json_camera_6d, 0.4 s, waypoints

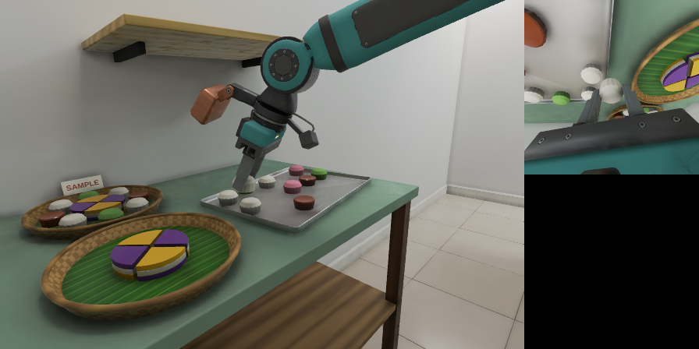R -34 11 571, -37 84 39, -36 26 -90, 39. Camera 241, -4 -97 -25
{"arm": {"position": [-0.034, 0.011, 0.571], "rotation": [0.860, 0.468, -0.204, -0.356, 0.264, -0.896], "gripper": 0.039}}

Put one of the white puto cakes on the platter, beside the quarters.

{"arm": {"position": [-0.074, 0.058, 0.458], "rotation": [0.904, 0.424, -0.047, -0.171, 0.260, -0.950], "gripper": 0.037}}
